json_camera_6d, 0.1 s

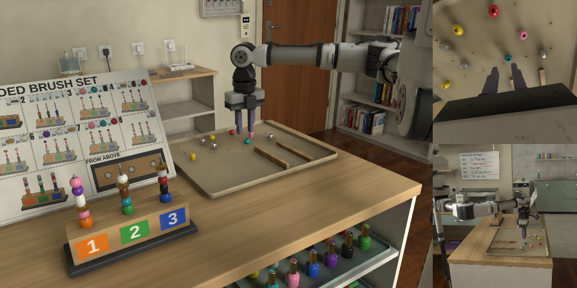R 88 -46 1040, 5 91 40, 92 -20 34, 28. Base. Camera 426, -3 -92 -39
{"arm": {"position": [0.088, -0.046, 1.040], "rotation": [-0.394, -0.352, 0.849, 0.918, -0.197, 0.344], "gripper": 0.028}, "base": [0.000, 0.000, 0.000]}

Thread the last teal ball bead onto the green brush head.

{"arm": {"position": [0.096, -0.046, 1.053], "rotation": [-0.373, -0.352, 0.858, 0.926, -0.190, 0.325], "gripper": 0.028}, "base": [0.000, 0.000, 0.000]}
